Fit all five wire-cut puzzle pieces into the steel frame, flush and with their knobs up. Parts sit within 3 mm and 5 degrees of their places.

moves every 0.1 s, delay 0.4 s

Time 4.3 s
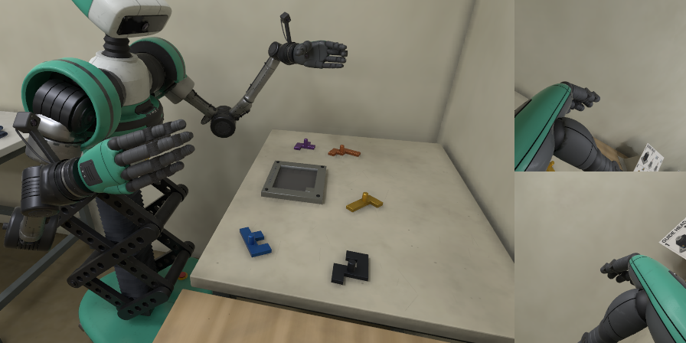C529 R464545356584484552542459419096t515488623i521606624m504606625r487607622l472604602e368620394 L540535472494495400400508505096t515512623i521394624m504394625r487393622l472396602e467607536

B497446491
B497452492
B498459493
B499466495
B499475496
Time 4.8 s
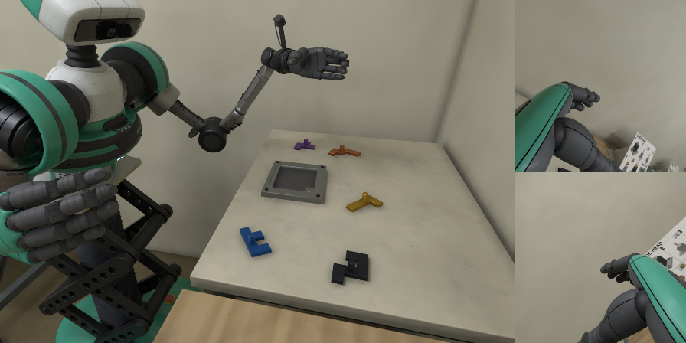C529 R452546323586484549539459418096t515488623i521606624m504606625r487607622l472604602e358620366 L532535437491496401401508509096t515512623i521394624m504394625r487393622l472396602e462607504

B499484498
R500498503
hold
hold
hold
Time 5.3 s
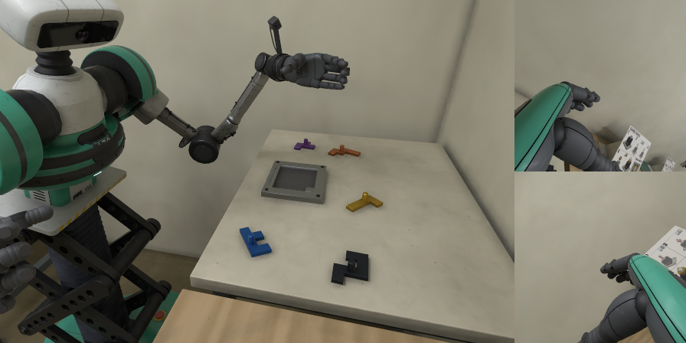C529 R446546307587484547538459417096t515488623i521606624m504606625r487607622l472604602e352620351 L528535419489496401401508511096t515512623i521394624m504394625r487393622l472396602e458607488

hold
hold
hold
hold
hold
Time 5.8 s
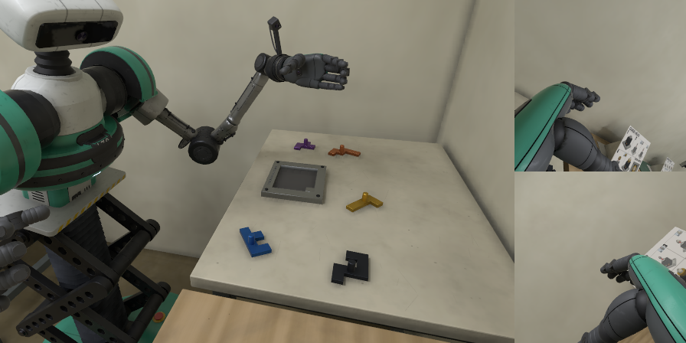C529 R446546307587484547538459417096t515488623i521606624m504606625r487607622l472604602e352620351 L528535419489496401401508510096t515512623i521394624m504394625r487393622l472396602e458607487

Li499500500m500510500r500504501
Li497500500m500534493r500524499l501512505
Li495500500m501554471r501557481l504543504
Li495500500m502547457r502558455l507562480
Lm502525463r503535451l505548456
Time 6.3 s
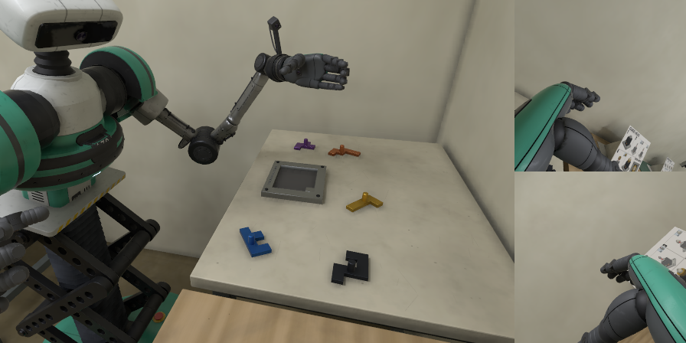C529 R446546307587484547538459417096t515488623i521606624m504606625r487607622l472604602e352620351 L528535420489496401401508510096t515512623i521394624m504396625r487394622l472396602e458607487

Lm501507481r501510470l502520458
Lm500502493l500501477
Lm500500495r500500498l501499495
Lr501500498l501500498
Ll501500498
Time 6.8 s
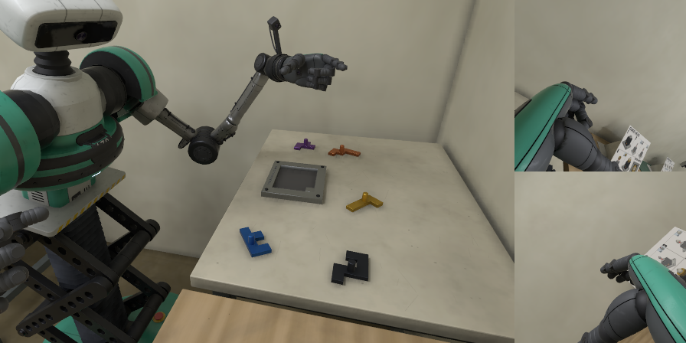C529 R446546307587484547538459417096t515488623i521606624m504606625r487607622l472604602e352620351 L528535420489496401401508510072t515512623i515395624m506456579r490460572l478463568e458607487

Lr500500498l500500499
Lr500500498l500499499
hold
Lr500500498
Lr500499499
L500501499501499500500t500496501i500509502
L500505495503497500500t500491502i500515502
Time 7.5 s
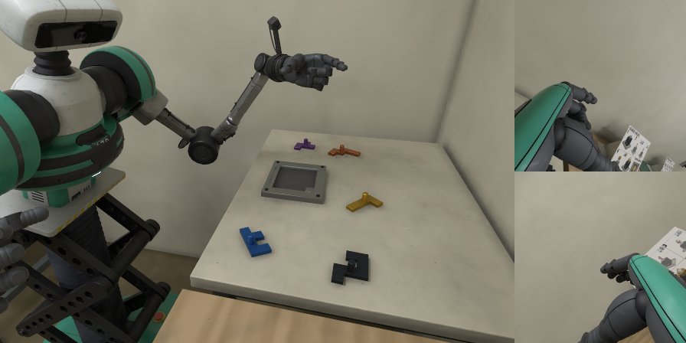C529 R446546307587484547538459417096t515488623i521606624m504606625r487607622l472604602e352620351 L528535420489496401401508510072t515512623i515395624m506456574r490461567l479461560e458607487

L499509490505494500500t500489501i500516501
L499515484508490501500t500487500i500511500
L498519480511487501500t500490500i500511500
L498522478513486501500t500489500i500512500
L499523477513485502500t500488500i500511500
L499523477512485503500t500490500i500512500
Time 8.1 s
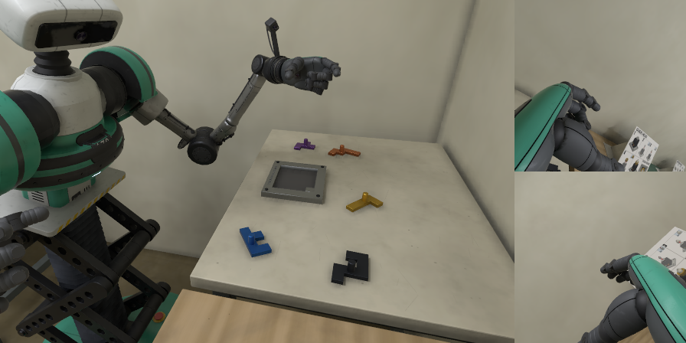C529 R446546307587484547538459417096t515488623i521606624m504606625r487607622l472604602e352620351 L528539416497502400400507503050t515500625i515413625m506456574r490460567l479461560e457608487

L499522476512485504500t500490500i500506500
L499522476512485504500t500491500i500505500e505497486
L500522476512485504500t500498500e509492490
L500523476512485505500t500497499i500508498m500500499r500500499l500500499e513487492
L500523476512485506500t500497500i500501500m500501500l500501500e515484490
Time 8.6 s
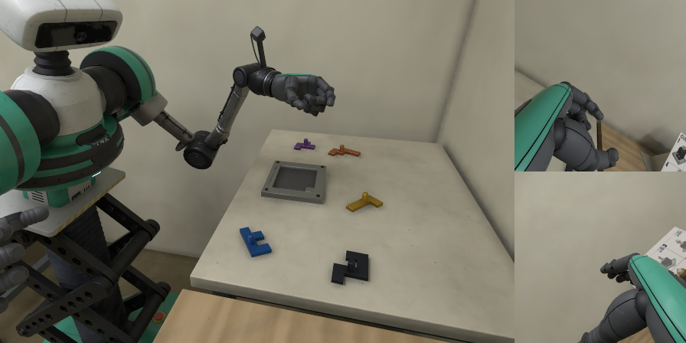C529 R446546307587484547538459417096t515488623i521606624m504606625r487607622l472604602e352620351 L528552405521524405402505480025t515483625i515430626m506456574r490460567l479461560e456609482

L500523476512485507500t500496499i500503499m500500501l501500500e516481486
L500523476512486507500t499500500i500497500m500500501l500500501e518478484
L500523475511486508500t500498500i500498500e519474482
L501525475511486508500e519471480
L502525475510485508500e514473472
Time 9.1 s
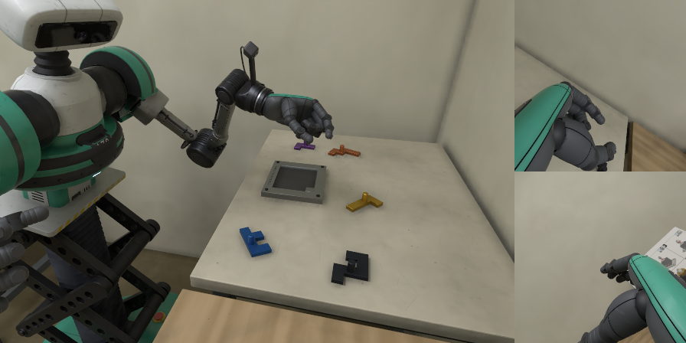C529 R446545307587484547538459417096t515488623i521606624m504606625r487607622l472604602e352620351 L529564393541544420410503456016t515476624i515434625m506457574r490460566l479461559e462603477

L502527475510485509500e506480464
L503531473509486510500e498485457
L504534472508487510500e497482460
L505536475507489508500e499479469
L506534481505491506500e501480478
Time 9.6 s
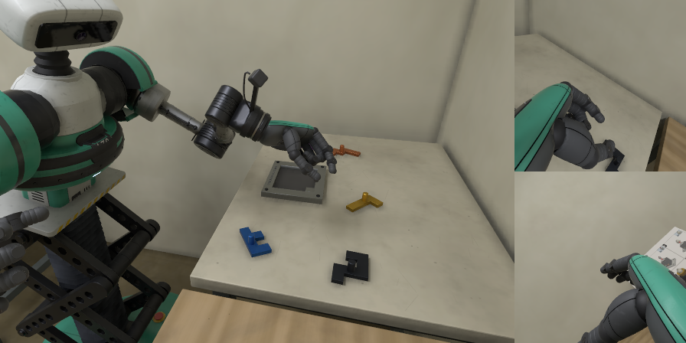C529 R446546307587484547538459417096t515488623i521606624m504606625r487607622l472604602e352620351 L530577382551563442424501435015t515475624i515432625m506457575r490460566l479461560e469591464

L506527489503495504500e502485488
L504518494501498502500e502490495
L502508498e502495500
hold
hold
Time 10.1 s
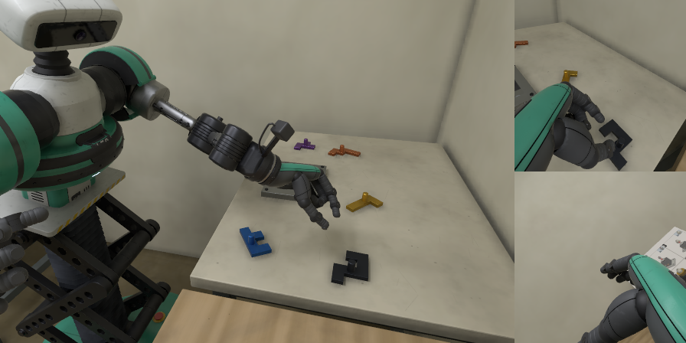C529 R446546307587484547538459417096t515488623i521606624m504606625r487607622l472604602e352620351 L533595371551575458437500423015t515474624i515432625m506457575r490460566l479461560e468582450

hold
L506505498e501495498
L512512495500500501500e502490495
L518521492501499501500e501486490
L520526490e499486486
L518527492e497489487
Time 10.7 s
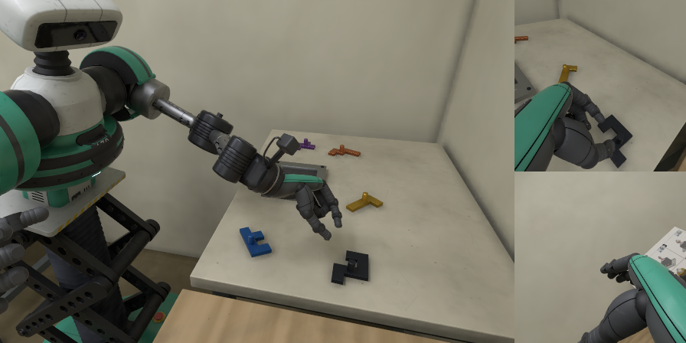C529 R446546307587484547538459417096t515488623i521606624m504606625r487607622l472604602e352620351 L533597371551575458437500423015t515474624i515432625m506457575r490460566l479461560e469580450

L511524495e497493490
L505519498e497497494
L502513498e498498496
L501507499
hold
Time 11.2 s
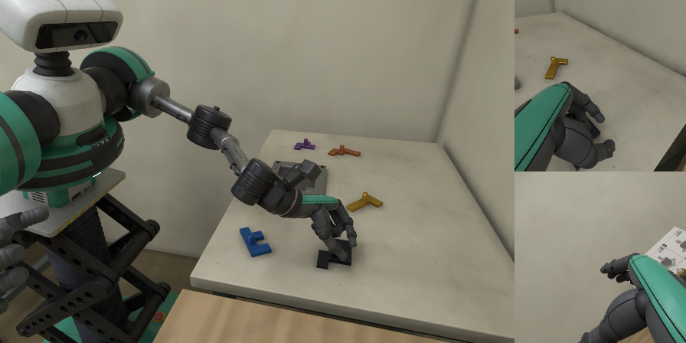C529 R446546307587484547538459417096t515488623i521606624m504606625r487607622l472604602e352620351 L542608367551576460437500422015t515474624i515432625m506457575r490460566l479461560e468575444

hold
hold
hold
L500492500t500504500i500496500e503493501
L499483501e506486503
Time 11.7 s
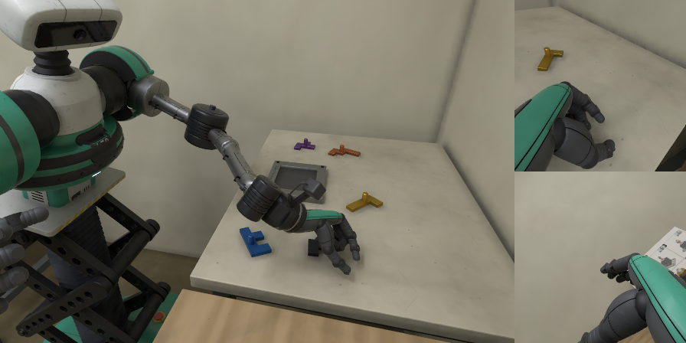C529 R446546307587484547538459417096t515488623i521606624m504606625r487607622l472604602e352620351 L543613366551576459437500422015t515474624i515432625m506457575r490460566l479461560e467574443

L495474508500497500500e511480510
L488473517501495501500e512482517
L479484527501492502500e513493524
L474495533501490502500e510502526
L474504534501489502500e508508524
L479503529501490501500e505506519
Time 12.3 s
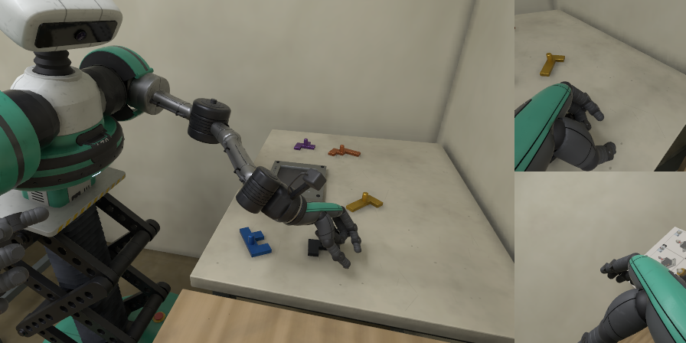C529 R446546307587484547538459417096t515488623i521606624m504606625r487607622l472604602e352620351 L541606368552576461439500421021t515478624i516428625m506457575r490460566l479461560e471568447

L484504521501493501500
L489502514501495501500
L494501508
hold
hold
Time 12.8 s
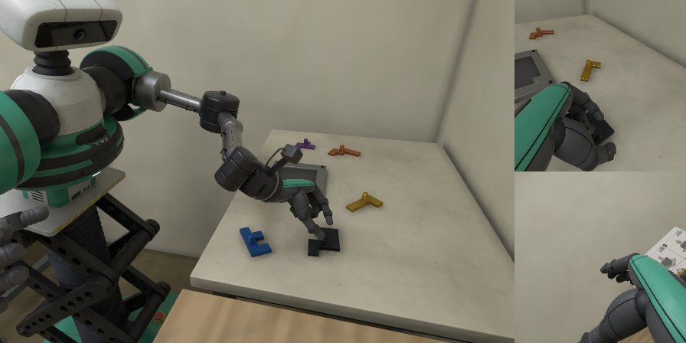C529 R446546307587484547538459417096t515488623i521606624m504606625r487607622l472604602e352620351 L531604383555578470452500412021t515478624i516428625m506457575r490460566l479461560e475570458

hold
L505504499t500495500i500504500
L510509499
L512515499t500495500
L509518498t500496500i500504500
L505516498t500496500
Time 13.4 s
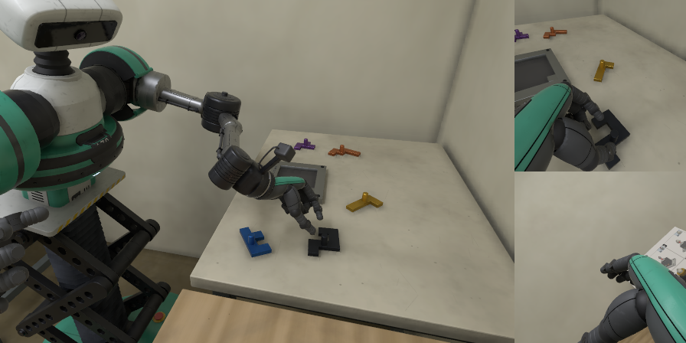C529 R446546307587484547538459417096t515488623i521606624m504606625r487607622l472604602e352620351 L529605386556578472455500411021t515478624i516428625m506457575r490460566l479461560e475571459

L503511499500500499500t500496500i500504500
L501506500t500496500i500504500
Lt500496500i500504500
Lt500501500i500504500
Li500504500
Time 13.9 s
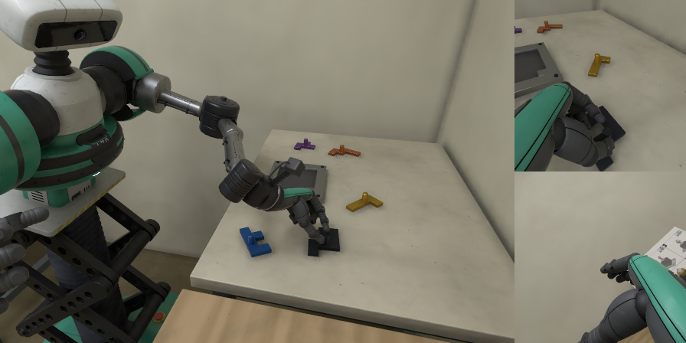C529 R446546307587484547538459417096t515488623i521606624m504606625r487607622l472604602e352620351 L533612385556578472455500411010t515471624i516434625m506457575r490460566l479461560e474574457

Li500504500
Li500505500
Li500505500
hold
L500498499t500494499i501505498m500500499l500500499
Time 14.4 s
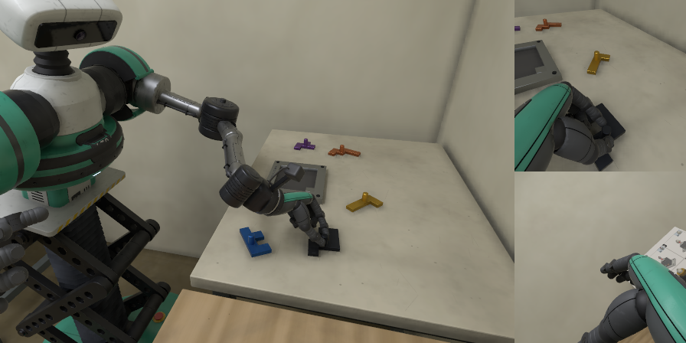C529 R446546307587484547538459417096t515488623i521606624m504606625r487607622l472604602e352620351 L533613385556578472455501411007t515470624i516440625m506457575r490460566l479461560e474574457

L500497499t501488497i502510496m500500497r500500497l501500497
L500490499t501483495i502514494
L499482501m500500497r500500497l501499497
L498471506i503515494m500500497r500500497l501500497e506486509
L496465515500501500500m500500497l500500498e509484518
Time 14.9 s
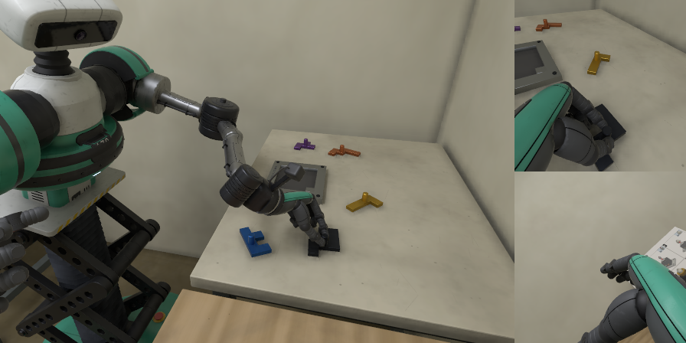C529 R446546307587484547538459417096t515488623i521606624m504606625r487607622l472604602e352620351 L533613385556578472455501411004t515469624i516444625m506457574r490460566l479461559e474574457

L493471531500503500500m500500497r499500497l500500498e511489537
L489484546500505500500m500500497r499500497l500500498e509497554
L488495552500505501500
L489498547500504501500t502485496m500500497r500499498l500499498
L492500535501503501500
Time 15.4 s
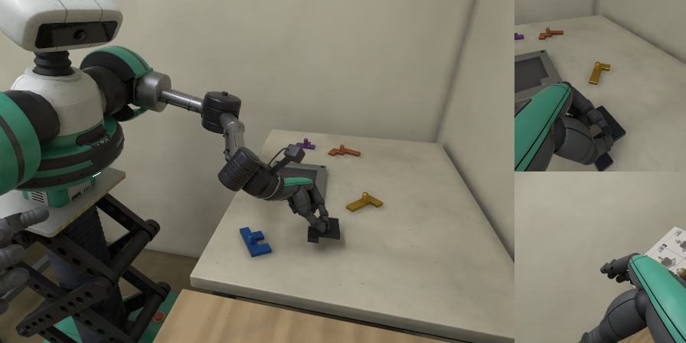C529 R446546307587484547538459417096t515488623i521606624m504606625r487607622l472604602e352620351 L532602388556578472454501411002t515468624i517444625m506456569r491460561l479461555e477569464

L494500523501502500500m500500497
L497500511m500499498r500499499l500499499
hold
hold
Lr500498499
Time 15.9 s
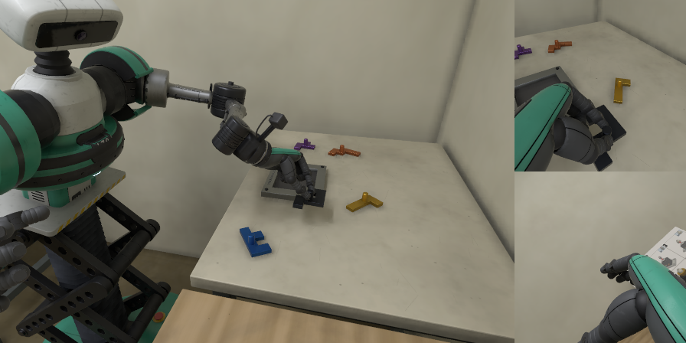C529 R446545308587484547538459417096t515488623i521606624m504606625r487607622l472604602e352620351 L527599409553579468448500415002t515467624i517444625m506456565r490459557l479460552e478570487

hold
L499499501t503485495l501501501
hold
Lt502485495
Ll501501501
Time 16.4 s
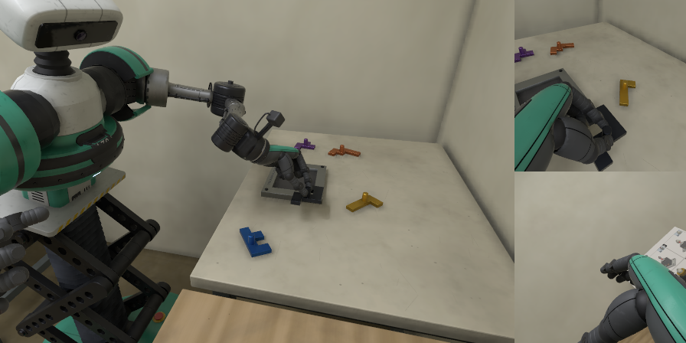C529 R446546307587484547538459417096t515488623i521606624m504606625r487607622l472604602e352620351 L527600411553579468447501415003t515467624i517444625m506455563r490458556l478459551e478570488

hold
Ll501501501
hold
hold
hold
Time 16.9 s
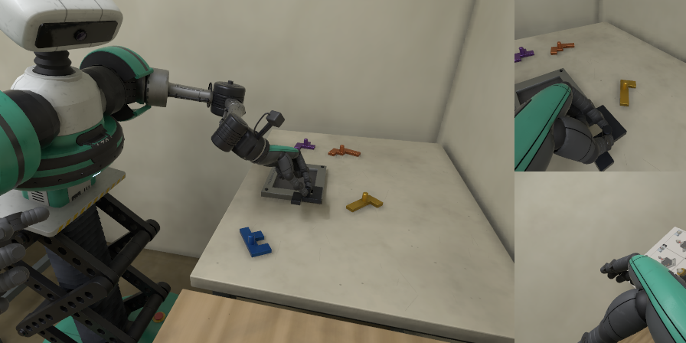C529 R446546307587484547538459417096t515488623i521606624m504606625r487607622l472604602e352620351 L527600411553579468447501415003t516467624i517444625m506455563r490457556l479460552e477570488

hold
hold
hold
L499498500
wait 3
L497500510
L494503522501500499500e497498521
L490505539502500499500e492498536
L487507549503500499500e487499545
L486507554503499499500e482501550
L486508552503499499500e480499547
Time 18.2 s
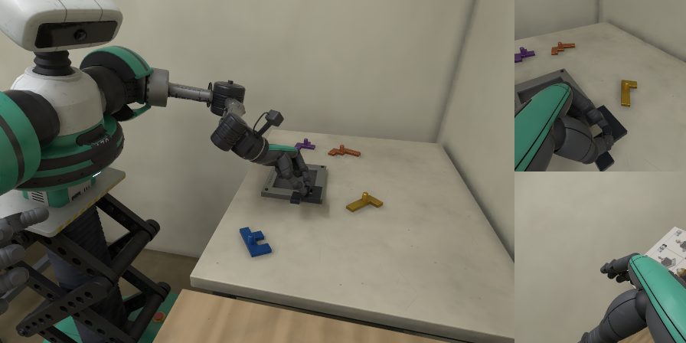C529 R446546307587484547538459417096t515488623i521606624m504606625r487607622l472604602e352620351 L526600415553579468447501415003t516467624i517444625m506455563r490457556l479461553e477570492

L488508545502499499500e480497541
L491508536502499499500
L494508524
L496508513
L498505505
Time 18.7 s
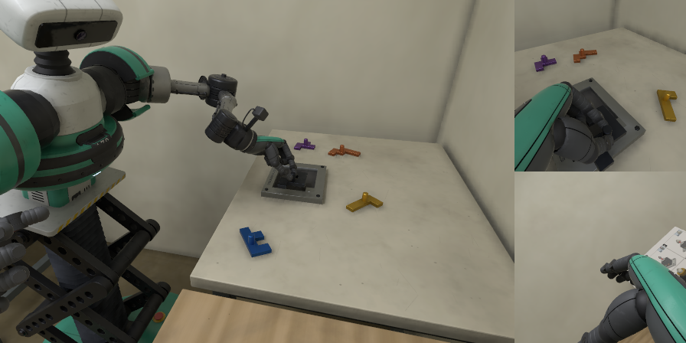C529 R446546308587484547538459417096t515488623i521606624m504606625r487607622l472604602e352620351 L520604440555579472448506415003t516467624i517444625m506455563r490457556l479461553e469569514

hold
L499499500
hold
hold
L500500500501500499500
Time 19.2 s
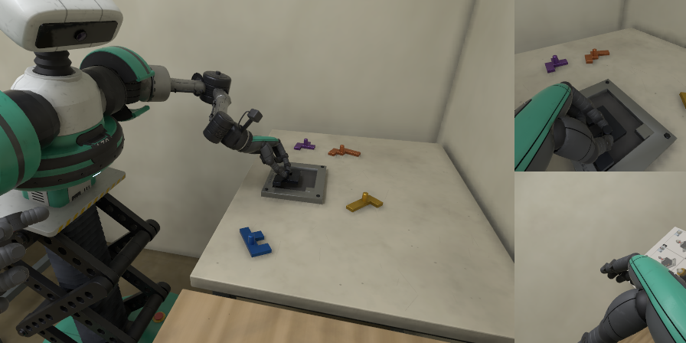C529 R446546307587484547538459417096t515488623i521606624m504606625r487607622l472604602e352620351 L518608446555579473448507415003t516467624i517444625m506455563r490457556l479461553e465570520

L500501500
L500503500
L500503501500500499500
L499505500
L498506500
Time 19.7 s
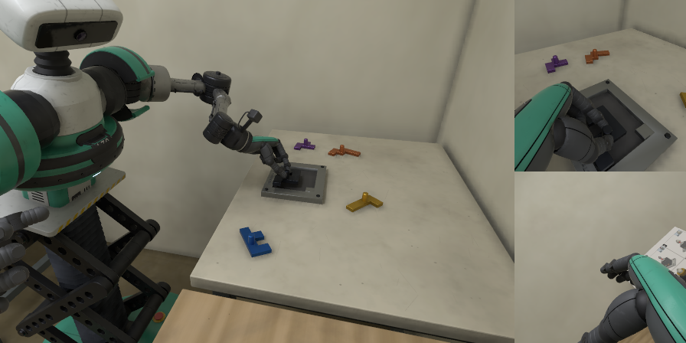C529 R446546307587484547538459417096t515488623i521606624m504606625r487607622l472604602e352620351 L518608446556579474448508415003t516467624i517444625m506455563r490457556l479461553e465570520

L498506499
L499504500
hold
hold
Lt501489497i501512496l500501501
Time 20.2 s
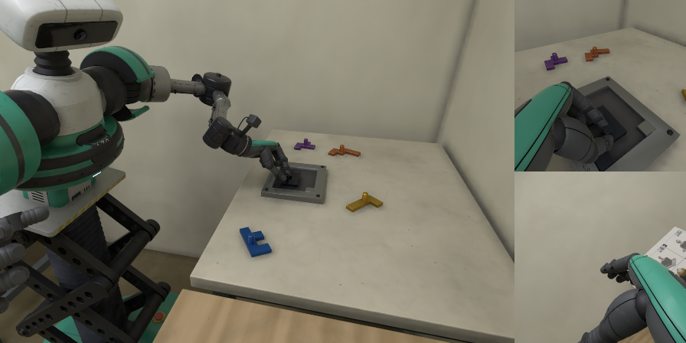C529 R446546307587484547538459417096t515488623i521606624m504606625r487607622l472604602e352620351 L518611446556578474448508415003t516467624i517444625m506455563r490457556l479461553e465571520

Lt500496499i500504499
Lt500501500i500499500l500499500
L499498500t500501500l500499499
L498489501t500502500i500499500
L499478503500499500500t500502500i500498500
L508473512499494500500t500505500i500493499m500500502r500501502l501500501e500488504
L519475522499487500500t500510500i499487500m500501505l500500503e501489503
L528482530498482500500t499508500m500501504r500502506e502492500
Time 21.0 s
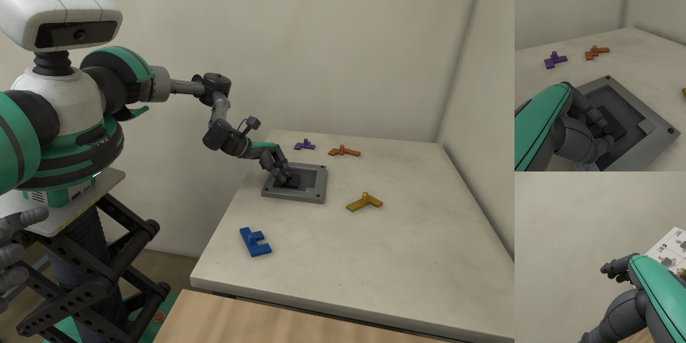C529 R446546307587484547538459417096t515488623i521606624m504606625r487607622l472604602e352620351 L518611446556578474448508415005t516469624i517442626m506455563r490457556l479461553e465571520

L531491533498480500500t499504500m500501507r500501503l500499504e503496497
L533497533498479499500i499498500m500500506r500503504l500500503e504498495
L533499533499479499500m500500505r500502503l500500503
L533500532499479499500r500501503
L533502533499479499500l501500501
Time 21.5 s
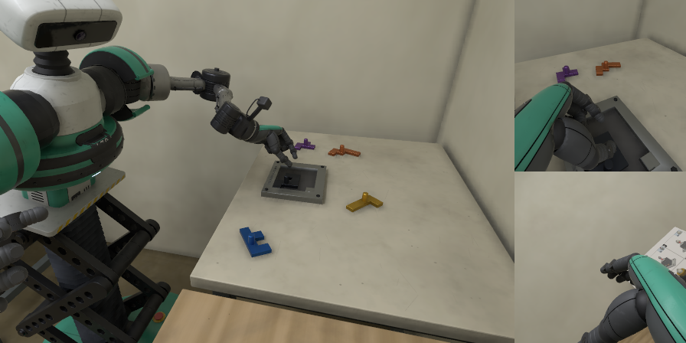C529 R446546307587484547538459417096t515488623i521606624m504606625r487607622l472604602e352620351 L526600456560578482465506407020t515478624i516429626m506456568r490459560l478461555e465567521

L534503533499479498500r500500502l501500501
L534504533499480498500r500499502
L533504532498480498500e510499482
L533505532498480498500e512498478
L532505530499481498500e513498475
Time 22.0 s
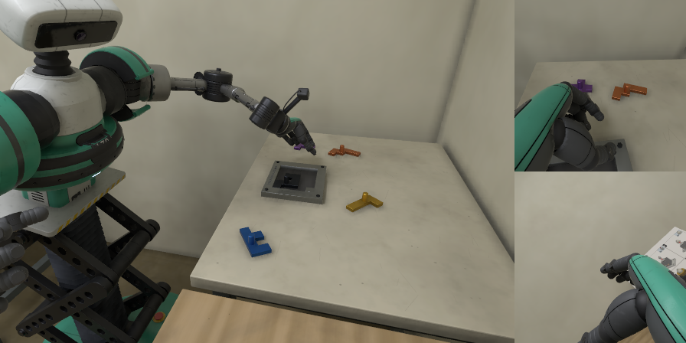C529 R446546307587484547538459417096t515488623i521606624m504606625r487607622l472604602e352620351 L543601473564577503500504400021t515478624i515428626m506457574r490461564l479461559e468568516

L529506527500482499500
L523504521500486498500
L516502515500490498500
L508501509500495499500
hold
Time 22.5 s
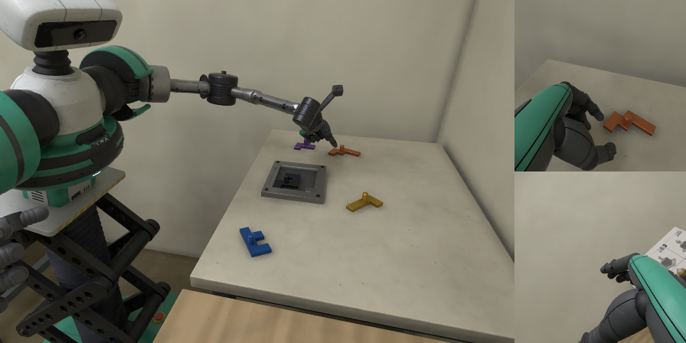C529 R446546307587484547538459417096t515488623i521606624m504606625r487607622l472604602e352620351 L559604490561576523534501406021t515478624i515428626m506457574r491460566l479461560e474568505

hold
hold
hold
hold
L504504504t500497500i500505500
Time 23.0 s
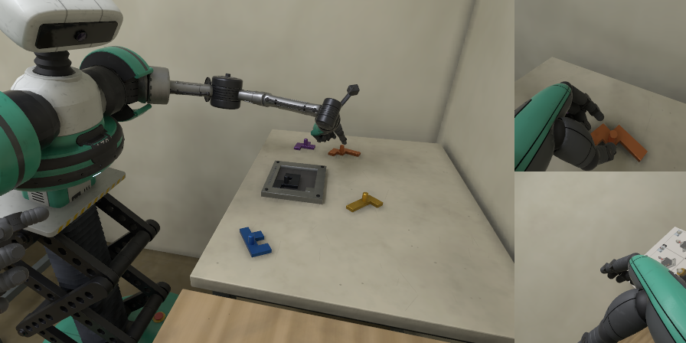C529 R446546307587484547538459417096t515488623i521606624m504606625r487607622l472604602e352620351 L565605496558575531546501411021t515478624i515428626m506457574r491460566l479461560e476568499

L507509508t500495500i500507500
L508515509t500495500i500507500
L507519507t500495500i500507500
L505517504t500496500i501507500m500500501
L502512502t500496500i501507500
L501505501t500496500i501507500
L500502500t500495500i501507499
